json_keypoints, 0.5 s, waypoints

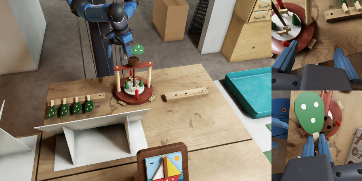R 540 188 1137, -11 20 -97, 88 47 0, 11. L 412 127 1020, 64 -18 -74, -27 -96 0, 78. Base. Camera 1407 154 1735, -71 6 -71, 8 100 0
{"right": {"points": [552.6, 163.8, 1253.4, 526.0, 180.5, 1136.6, 553.3, 194.9, 1136.5]}, "left": {"points": [334.6, 148.3, 1109.4, 398.7, 79.7, 1020.1, 424.8, 174.3, 1020.1]}, "base": [0.0, 0.0, 0.000]}

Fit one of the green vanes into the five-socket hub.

{"right": {"points": [531.4, 217.5, 1256.7, 507.8, 219.4, 1138.6, 518.2, 236.8, 1138.5]}, "left": {"points": [335.0, 149.0, 1109.5, 399.1, 80.3, 1020.1, 425.3, 174.9, 1020.1]}, "base": [-0.1, -0.3, 0.001]}
